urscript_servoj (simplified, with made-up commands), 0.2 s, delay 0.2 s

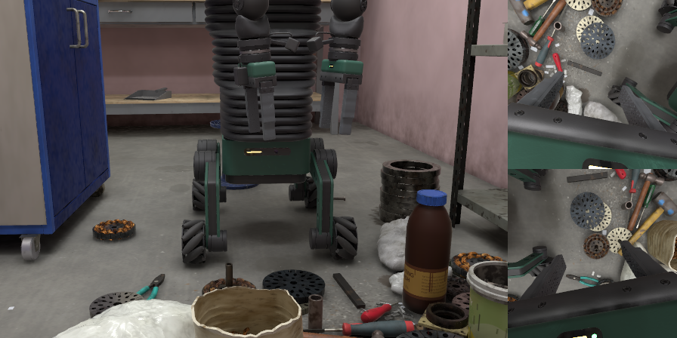R joints -6 82 16 82 -35 20 -63, 471 -38 401, -3 8 -100, 97 25 0, 90. L joints -1 77 6 100 -37 2 -36, 429 129 402, 2 -9 -100, -97 -25 0, 90. Torso joints 432. Base. Camera 1541 -115 569, -97 6 -23, 6 100 0
right: servoj([-0.1046, 1.4346, 0.2801, 1.4358, -0.6023, 0.3445, -1.0980])
right: rq_move(46)
left: servoj([-0.0205, 1.3379, 0.1114, 1.7468, -0.6413, 0.0391, -0.6359])
left: rq_move(46)
set_torso([0.432])
set_base([0.000, 0.000, 0.0000])

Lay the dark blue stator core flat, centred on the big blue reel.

right: servoj([-0.1056, 1.4214, 0.2788, 1.4441, -0.5896, 0.3476, -1.1065])
left: servoj([-0.0201, 1.3231, 0.1119, 1.7587, -0.5967, 0.0418, -0.6789])
set_torso([0.397])
set_base([0.000, 0.000, -0.0001])
